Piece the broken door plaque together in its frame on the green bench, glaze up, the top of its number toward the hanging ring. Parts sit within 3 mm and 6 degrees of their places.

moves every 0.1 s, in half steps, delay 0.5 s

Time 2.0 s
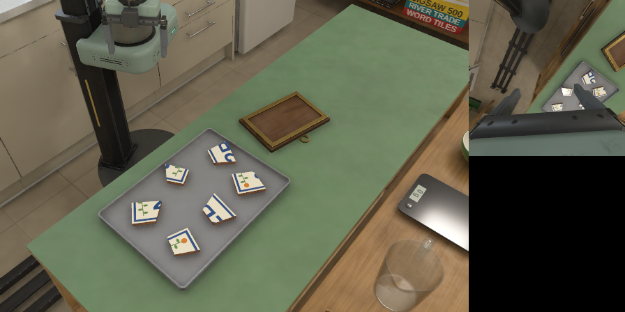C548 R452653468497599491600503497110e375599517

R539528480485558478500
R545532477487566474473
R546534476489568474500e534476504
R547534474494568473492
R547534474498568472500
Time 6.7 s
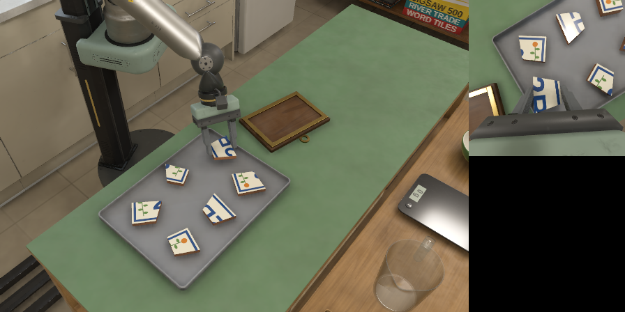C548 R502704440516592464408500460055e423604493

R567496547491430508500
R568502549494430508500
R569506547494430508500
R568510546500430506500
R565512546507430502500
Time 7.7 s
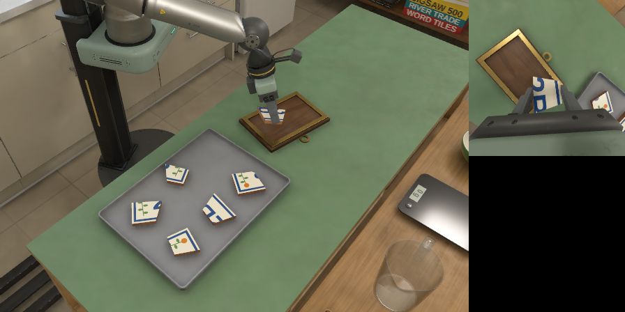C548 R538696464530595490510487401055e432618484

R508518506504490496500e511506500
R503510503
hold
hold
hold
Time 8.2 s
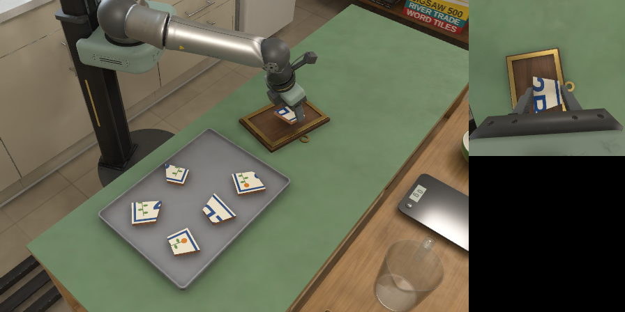C548 R550702473533592521555500416055e443635478

hold
hold
R499498499
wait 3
R500504500
R500508500
R500510500e506500500
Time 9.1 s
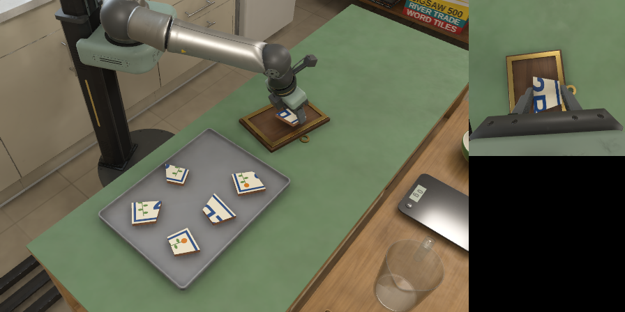C548 R551704473533591523557500418055e444636479

R500510500501500501500e506496503
R500510503e506496503
R499510501e504496502
R500510500e503494503
R501508499
R501508499
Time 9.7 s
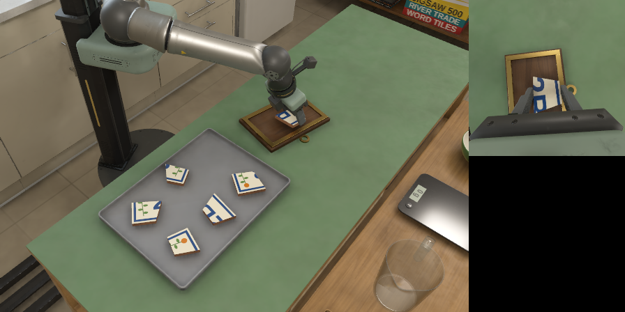C548 R551705473533592523557500418055e444636478

R500506497
R501504499
R501502499
hold
hold
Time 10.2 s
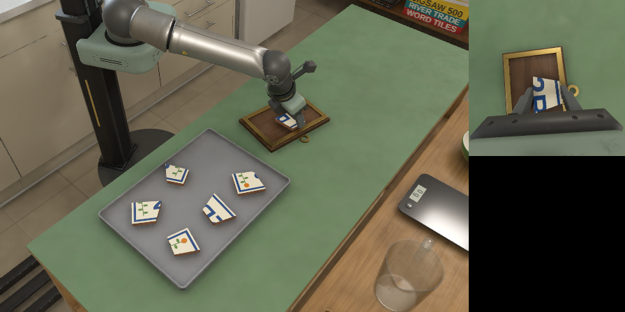C548 R551708473533592523557501418055e445636479

R500502500500500500510
R500502500500500500507
hold
hold
hold
hold
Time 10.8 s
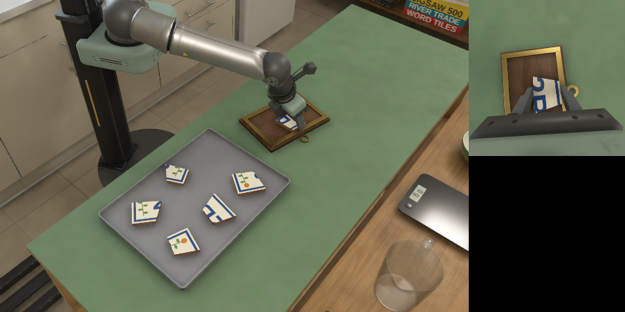C548 R551709473533592523557500418055e446636479

R499488499
R496476493496504501500
R484460477489512503500
R473452460482522504506
R459452442474534505500
R450460429470540503500
R444470421473544501500
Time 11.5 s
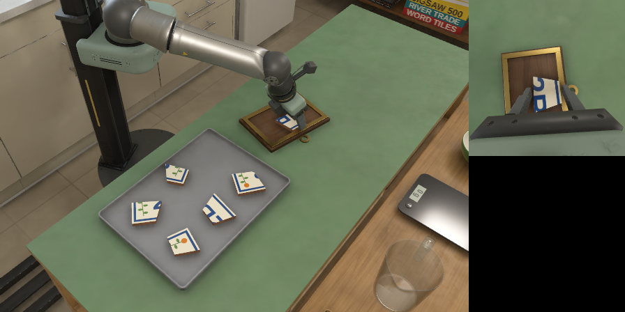C548 R551707472533592523556500417062e445636479

R443476416477546499500
R443482416482544498500
R442486415485542495500
R440490413490542493500
R440492413495542491500
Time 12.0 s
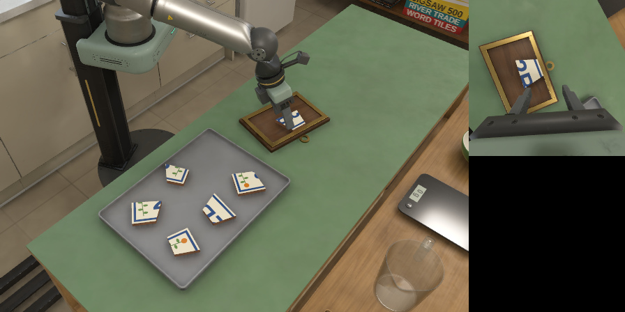C548 R542697460532595497535485408062e439618485

R440494413499542490500e487496501
R442498415502542490500
R440500413507540490500
R439502412509540489500
R440504413509540489500
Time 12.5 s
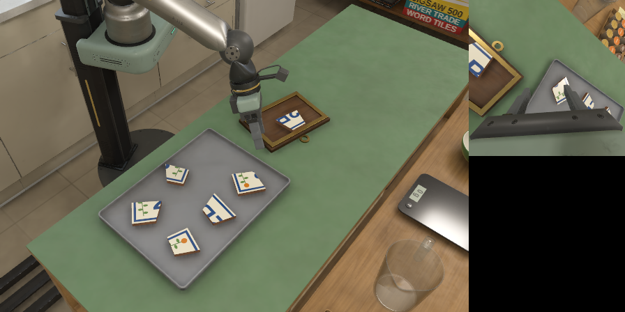C548 R525692437528591469493469405068e433607491

R442506415512538489500e477552467
R439510412513538488500
R439514412512540486500
R443518416509540486500
R443522419509538489500
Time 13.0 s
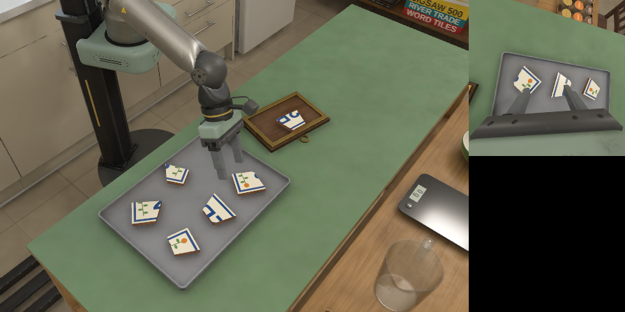C548 R507691410522590462450477417068e428611488

R450526429506532489500
R465530445503524492500
R478526465500516494500
R491522484500508497500
hold
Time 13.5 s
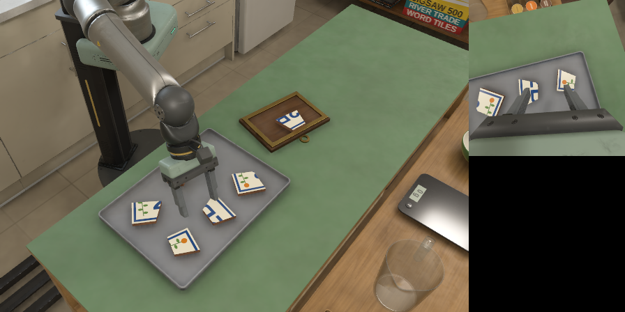C548 R491694389519591464423492437068e425626480

hold
hold
R500500500
R500502500
R500512500
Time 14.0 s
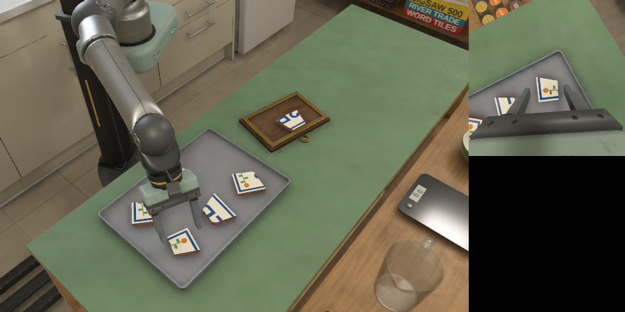C548 R482702376519592464411500454068e428638476

R501524499
R501532499
R500534500
R500526500
R500516500
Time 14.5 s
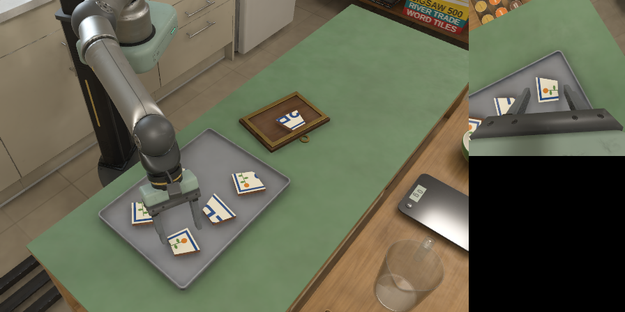C548 R482702376519591464411500454068e428638476

hold
hold
R500500500500500500474
hold
hold
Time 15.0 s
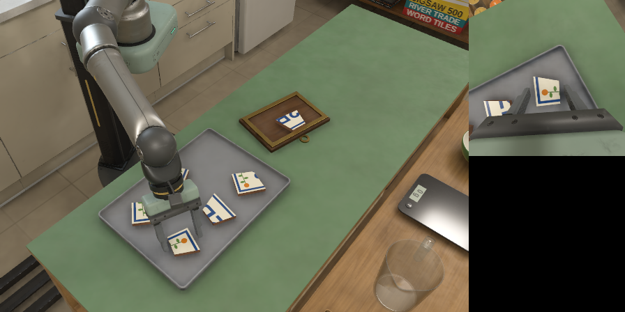C548 R482710376519591464411500454068e428642475

hold
hold
hold
R501490501
R504478507500502500500
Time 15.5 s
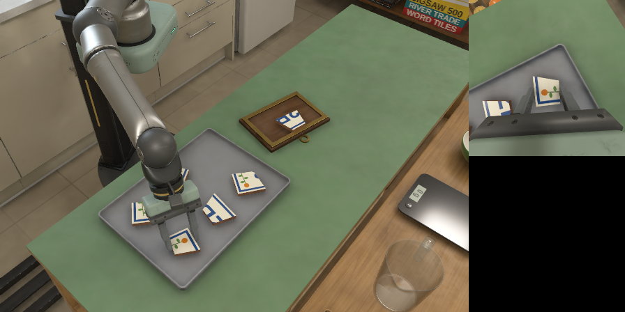C548 R482710376518591464411500454051e428642475

R515464522500508500500
R529456539501516499500
R545458559503522497500e501438521
R554464575502528496500e498442521
R561470582503530492500e499446523
R563476584505530487500e509448524
R565482587505530485500
R564488588506530483500e513460523
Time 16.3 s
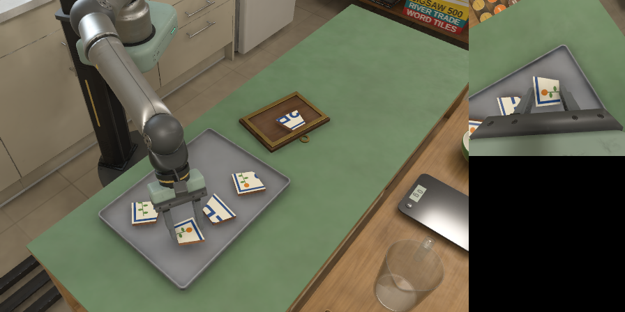C548 R486704380517592463408500460051e428634477

R564490588509530480500e509474516
R564494585510530482500e516474517
R565494587510530482500
R565496587512530483500
R563500587513532488500
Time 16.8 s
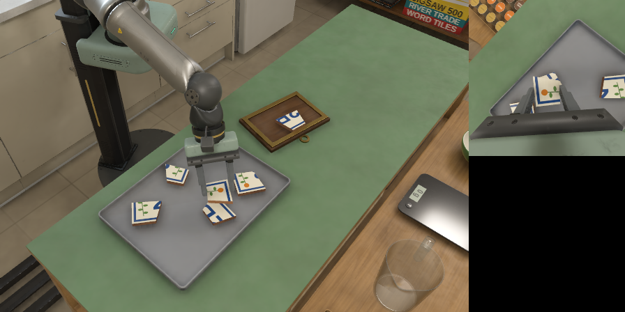C548 R503696403514591461401510487051e429618484

R564502588513532490500
R564502588513532493500
R564502585513532496500e556500516
R565506587513534505500e565516510
R564508585511534512500e577524515
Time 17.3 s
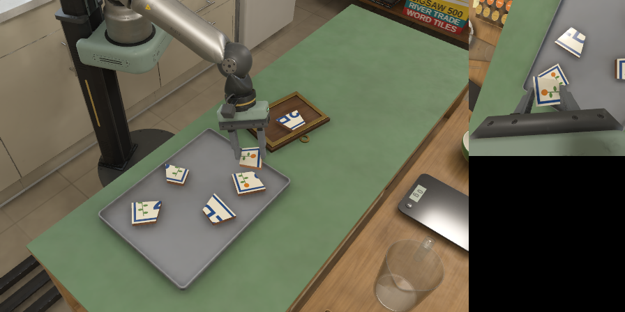C548 R521694427519591464405527517051e436610489

R564510585508536517500e590538517
R563514584505536523500e597556518
R560518578503534527500e611568527
R556518574501532530500e615578540
R544520561496526528500e603578545
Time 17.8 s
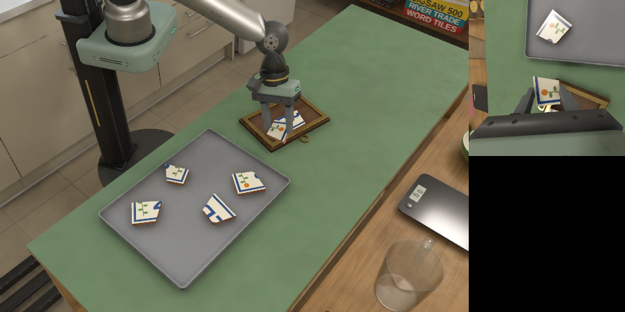C548 R539695451512595471417526550051e451609494

R531522545496520525500
R518520527498512516500
R510516513498506507500
R501508504
hold
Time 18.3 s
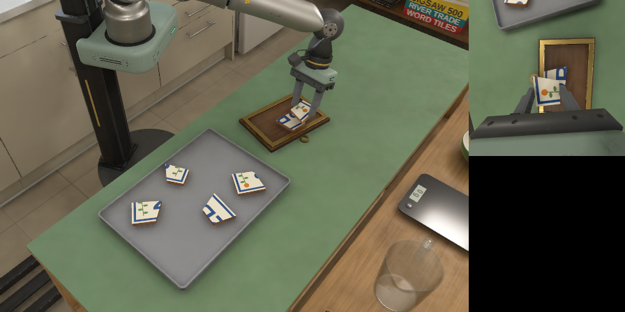C548 R557699473482595476435506576051e480625501

hold
hold
hold
R501504499
R501510499
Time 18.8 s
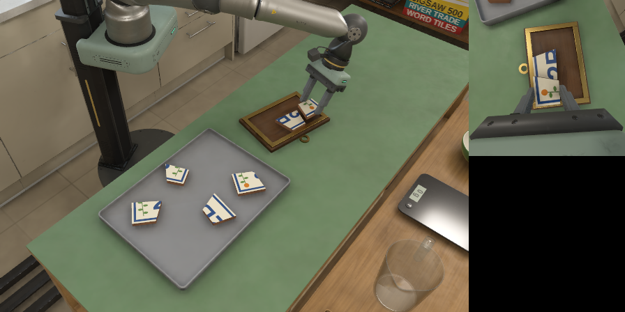C548 R562704480467592478444500583051e493636509

R500512500
R500510500
R499510499
R496510498
R496510498
R500508500
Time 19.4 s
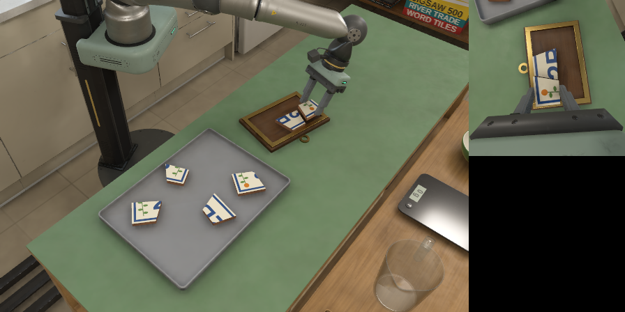C548 R562704480467592478443500582051e493637509

R503508500
R504504499
R504502499
R503502500
hold
